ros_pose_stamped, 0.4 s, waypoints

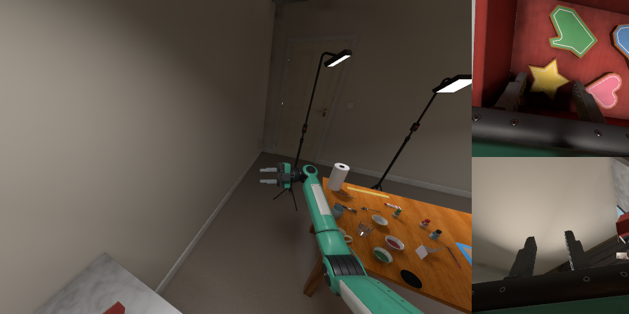R 694 -193 1303, 7 100 0, -43 3 -90, 40. L 136 388 880, 15 22 -97, 82 -57 0, 64. Base. Camera 143 -10 1752, 85 -9 -52, -11 -99 0
right_pose: {position: {x: 0.6943, y: -0.1929, z: 1.3028}, orientation: {x: -0.685, y: 0.180, z: 0.130, w: 0.694}}
right_gripper: {position: 0.0400}
left_pose: {position: {x: 0.1356, y: 0.3882, z: 0.8798}, orientation: {x: -0.878, y: -0.461, z: -0.116, w: 0.063}}
left_gripper: {position: 0.0640}
base: {forward: 0.0000, left: 0.0000, turn_left: 0.000}

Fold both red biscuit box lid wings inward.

right_pose: {position: {x: 0.6943, y: -0.1928, z: 1.3027}, orientation: {x: -0.686, y: 0.179, z: 0.129, w: 0.693}}
left_pose: {position: {x: 0.1355, y: 0.3878, z: 0.9012}, orientation: {x: -0.878, y: -0.461, z: -0.116, w: 0.062}}
